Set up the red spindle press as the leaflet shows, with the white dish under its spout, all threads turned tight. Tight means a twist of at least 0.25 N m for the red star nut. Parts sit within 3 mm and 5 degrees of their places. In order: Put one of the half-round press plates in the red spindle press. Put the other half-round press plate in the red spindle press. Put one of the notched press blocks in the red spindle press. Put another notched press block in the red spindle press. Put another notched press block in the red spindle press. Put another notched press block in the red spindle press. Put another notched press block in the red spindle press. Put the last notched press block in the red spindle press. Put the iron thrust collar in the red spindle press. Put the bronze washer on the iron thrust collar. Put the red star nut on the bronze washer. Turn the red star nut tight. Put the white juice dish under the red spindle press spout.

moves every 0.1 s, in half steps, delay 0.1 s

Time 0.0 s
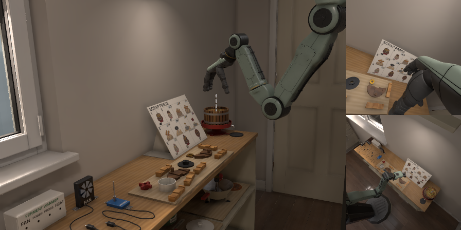C513 R551563664500600500435500576115t519487648i527625649m505626650r484626645e609577611

hold
Rm500498500
Ri497500500m500477498r500488501
Ri495500500m501448482r500451492
Ri493500499m502436455r502430465
Rm502455450r503442438
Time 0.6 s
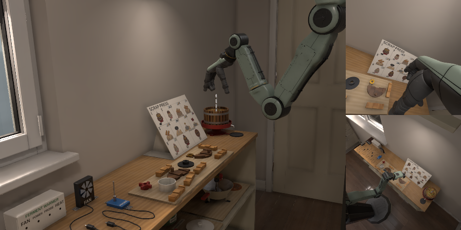C513 R551563664500600500435500576098t519487648i523624649m506584639r483591643e609577611

Rm502481465r503474446
Rm501496487r501495471
Rm500498492r500500491
Ri500501500m500500494
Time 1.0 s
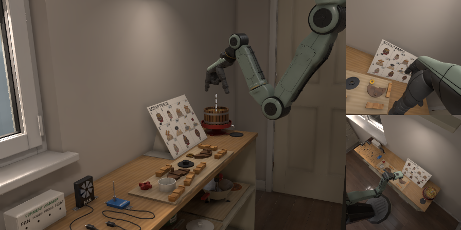C513 R551563664500600500435500576081t520487647i520621650m508553595r486549581e609577611

R502504500500502502500t500503501i500497500m500500496
R504512499500506508500t500507501i500493500
R506516499499512514500t500510501i500491500
R506516499498520520500t500511500i500491500
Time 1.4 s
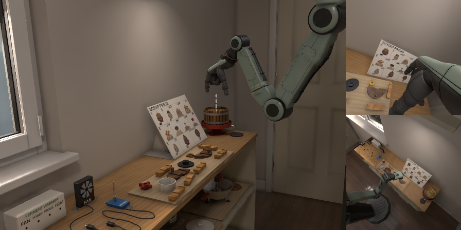C513 R551566664494600500438497579070t520494649i520613650m508553590r486549580e613579608

R506516499497524524500t500510500i500490500
R508518502497526524500t500510500i500490500
R508518500497526524500t500510500i500489500
R506518499497526524500t500511500i500489500
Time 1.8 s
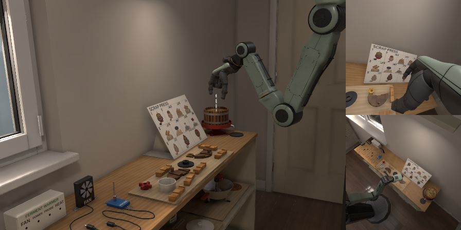C513 R552569664478598500454490588053t520505649i520602650m508553590r486549580e619583602

R506518499495528521500t500511500i500489500
R506518499493528521500t500510500i500490500
R504520499491526521500t500510500i500490500
R504520499491526523500t499510500i500489500
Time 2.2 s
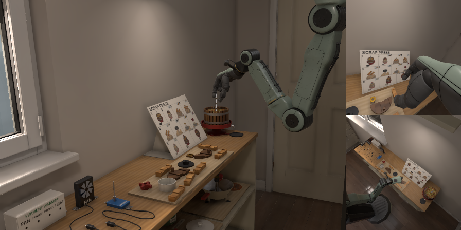C513 R552572664462593502475488596033t520519649i520589650m508553590r486549580e627586594

R506520499491526523500t500510500i500495500
R506520499489526522500t500506500
R504520499489524522500t501508499i501489498m500500498r500500499
R504520499489520520500t500500499i500498500m500499500r500499500
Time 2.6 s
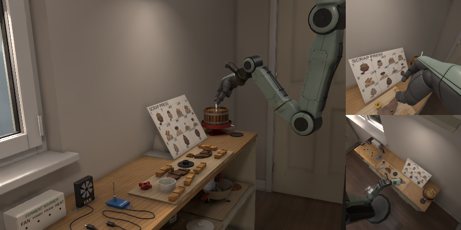C513 R553577664445584504499495600017t520530649i520580650m508553589r486549579e635589586

R502520498490516516500t500502500m500500501
R502520498494510509500t500507499i501495499m500500499r500500499
R500514500497504503500t501518496i502483495m500500496r500500497
Rt500499500i500502500m500500501r500500501
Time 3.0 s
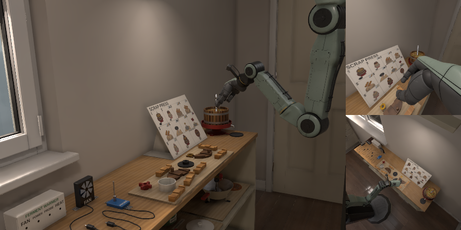C513 R553581664439579504507500600009t520535648i521574649m508552589r486548579e638589583

Rt500494502m500500502r500500502
Ri498512503
hold
R500502500t500499500
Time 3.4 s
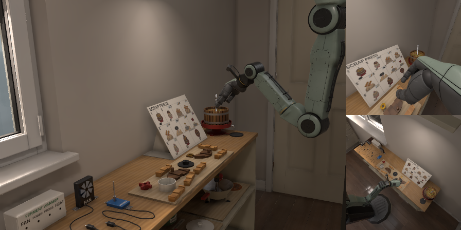C513 R553581664439579504507500600014t520533649i521579650m508552590r486548580e638589582

R500510500e502512498
R500522500e502524498
R500532500e500534498
R500540500e503538497
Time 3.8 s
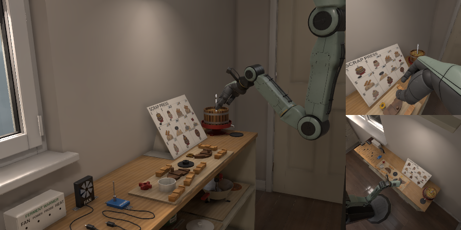C513 R553584664439579504507500600014t520533649i520580650m508552590r486548580e639592582

R500550500e508540494
R500544500e505540495
R500538500e502540498
R500536500e500540500
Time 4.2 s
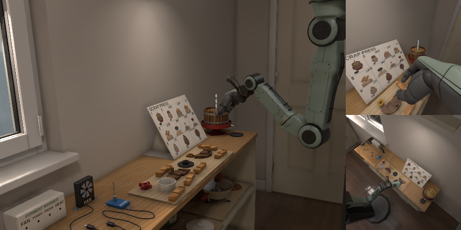C513 R553594664439579504507500600014t520533649i520580650m508552590r486548580e639600581

R500540500e500540498
R500538500e500540500
R500538500e500540500
R500536500e500540500
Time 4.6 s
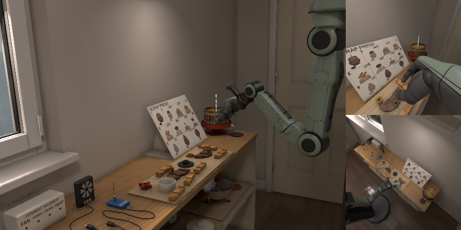C513 R553603664439579504507500600014t520533649i520580650m508552590r486548580e639609581

R500538500e500540498
R500538500e500540500
R500538500e500540500
R500538500e500540500
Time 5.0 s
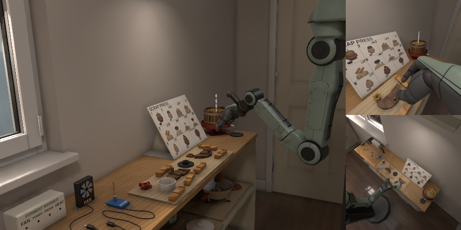C513 R553612664439579504507500600014t520533649i520580650m508552590r486548580e639618581

R500538500e500540500
R500540500e502540498
R500538500e500540500
R500538500e500540500
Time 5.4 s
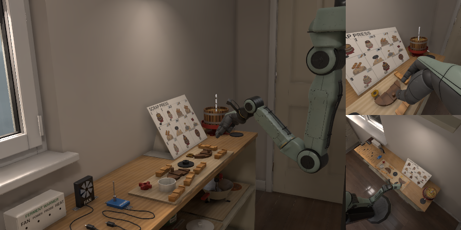C513 R553621664439579504507500600014t520533649i520580650m508552590r486548580e639626581

R500538500e500540500
R500536500e500540500
R500530500e497540503
R500520502e495532505
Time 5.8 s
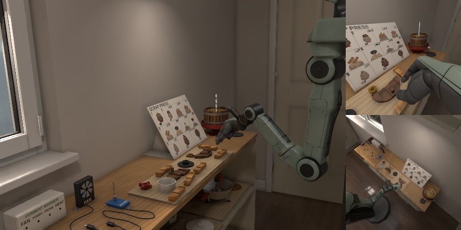C513 R553630664439579504507500600014t520533649i520580650m508552590r486548580e639637582

Re497516503
R500502500
hold
hold
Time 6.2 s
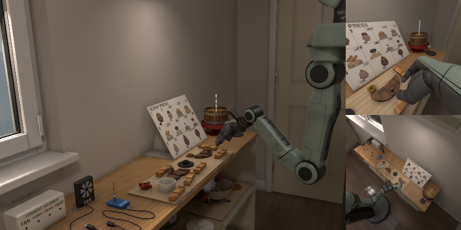C513 R553631664439579504507500600014t520533649i520580650m508552590r486548580e638639582

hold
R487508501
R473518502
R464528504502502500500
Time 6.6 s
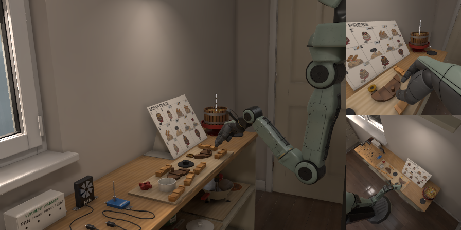C513 R551632664439579504507500600014t520533649i520580650m508552590r486548580e638639582

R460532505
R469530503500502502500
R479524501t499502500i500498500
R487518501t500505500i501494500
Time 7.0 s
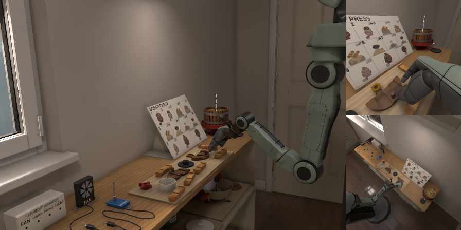C513 R543639665438579505508500600014t520533649i520580650m508552590r486548580e636639583

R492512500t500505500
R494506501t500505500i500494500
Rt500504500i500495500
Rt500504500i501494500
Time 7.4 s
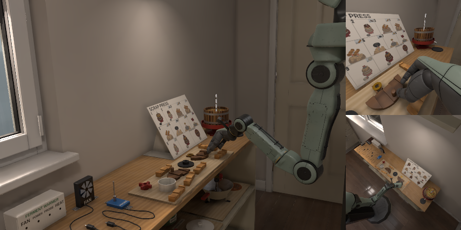C513 R542641665438579505508500600004t520539649i521572650m508552590r486548580e636639583

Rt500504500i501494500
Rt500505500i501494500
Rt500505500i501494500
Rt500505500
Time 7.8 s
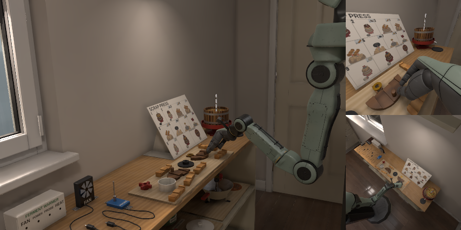C513 R542641665438579505509500600000t520544649i522566651m508552590r486548580e636639583

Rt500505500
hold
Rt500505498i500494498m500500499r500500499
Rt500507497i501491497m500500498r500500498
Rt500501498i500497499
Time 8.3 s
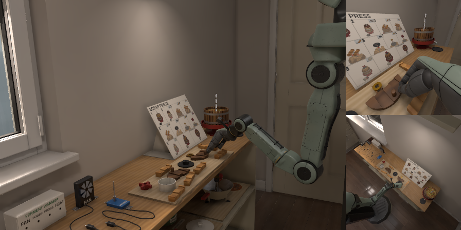C513 R542641665438579505509500600000t519548649i522562650m508552589r486548579e636639583

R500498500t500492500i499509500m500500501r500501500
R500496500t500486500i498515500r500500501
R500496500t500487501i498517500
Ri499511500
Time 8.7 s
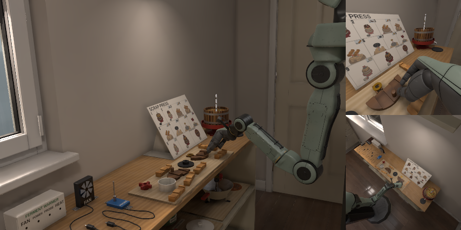C513 R542640665438579505509500600005t519538648i521572650m508552589r486549579e636639583

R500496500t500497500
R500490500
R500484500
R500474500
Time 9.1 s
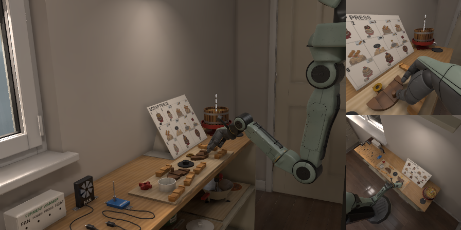C513 R542639665438579505509500600014t519533649i521580650m508552590r486548579e636639584

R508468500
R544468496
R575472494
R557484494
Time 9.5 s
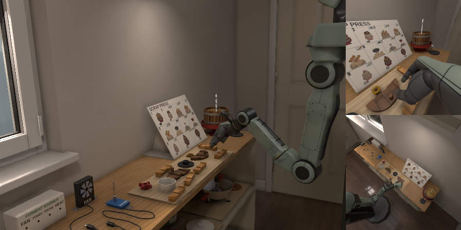C513 R548632665438579505509500600014t519533649i521580650m508552590r486548579e635639584

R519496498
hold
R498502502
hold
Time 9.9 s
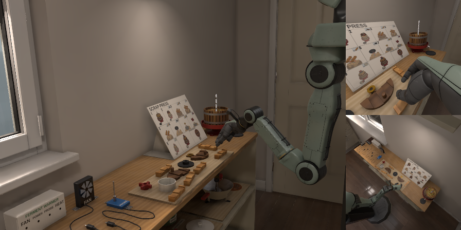C513 R553631664438579505508500600014t519533649i521580650m508552590r486548579e639639582

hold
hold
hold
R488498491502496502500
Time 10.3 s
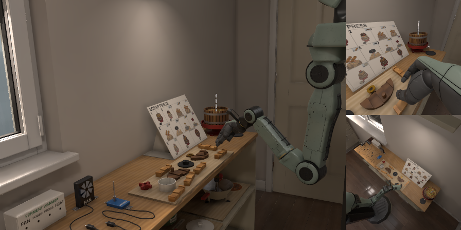C513 R553631664438579505509500600014t519533649i521580650m508552590r486548579e639639582

R475496482501494506500
R478500479501494506500
R486504478501494504500
R493504486
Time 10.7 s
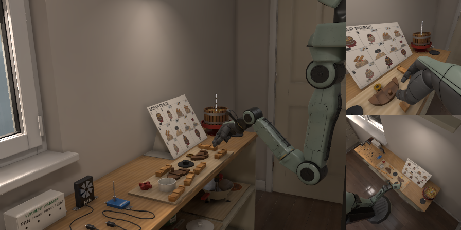C513 R549631661436576503505500600014t519533649i521580650m508552590r486548579e639639581

hold
R500500500
hold
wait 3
R485508501500500502500
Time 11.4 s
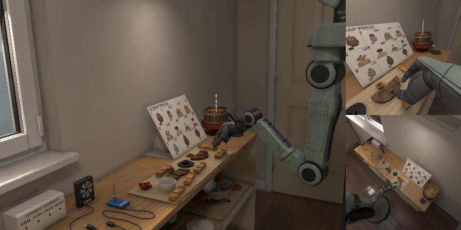C513 R548631659435576503504499600014t519533649i521580650m508552590r486548579e640639580

R471516500
R463526502
R461532501
R467530501498502502500
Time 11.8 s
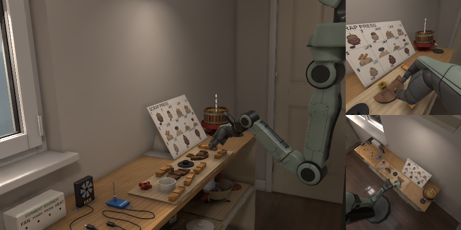C513 R543634660434576503504500600014t519533649i521580650m508552590r486548579e639639581

R479522501t500502500i500498500
R487516501500500500500t500506500i500495500
R492514500i500495500
R494508499i500495500
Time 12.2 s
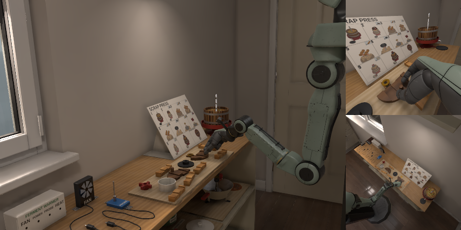C513 R537640660434575502504501600011t519535649i521578650m508552590r486548579e637639582

R498502500t500504500i501495500
Ri501495500
Rt500504500i501495500
Rt500504500i500495500
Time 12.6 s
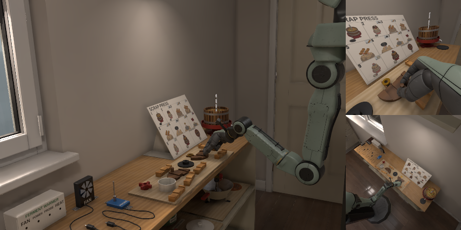C513 R536641660434575502504501600003t520540649i522571650m508552590r486548579e637639581

Rt500503499i500496499
Rt501509497i502490496m500500497r500500497
Rt502515495i503485494m500499496r500500496
Rt502516494i503485494
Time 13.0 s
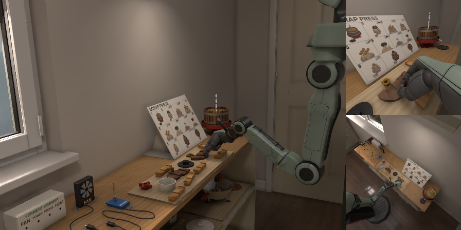C513 R537641660434575502504501600001t520541649i522569650m508552589r486548579e637639581

Rt501516495i502485495m500500496r500500497
R500496500m500500496r500500497
R502480502t502515495i502484494m500500496r500500497
R505460507m500500496r500501497
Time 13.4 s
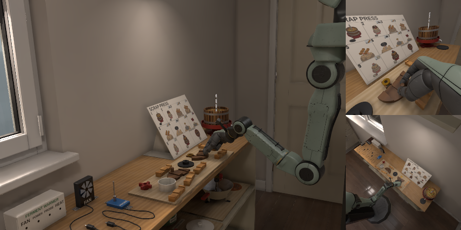C513 R537641660434575502504501600000t519543648i522569650m508552583r487548574e637639582

R509438523m500500496r500501497
R515422540
R524424559m500501497r500501497
R529432572
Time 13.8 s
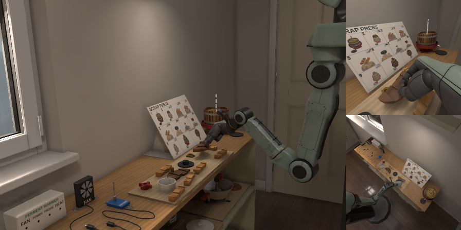C513 R539628665434575502504501600000t519543648i522569650m508552579r486549570e631638587

R533442581
R534450586502500498500t503515495m500501498r500502499
R535456588503502497500
R537460590501502496500
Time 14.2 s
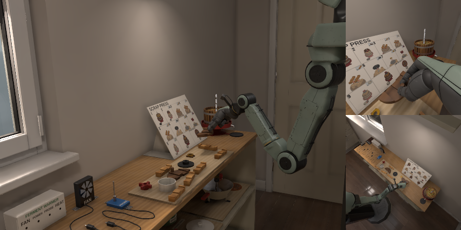C513 R546615682434575502504500600000t519543648i522569650m508553576r486551568e624634602

R537466592501500496500
R536470594503502497500
R536472594503502497500
R538474595
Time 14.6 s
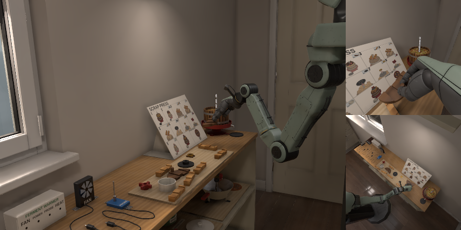C513 R555606706437578503504499600000t519543648i522569650m508554575r486552567e621625622

R538476595501502496500
R538480597503502497500
R536482596503502497500
R536484596
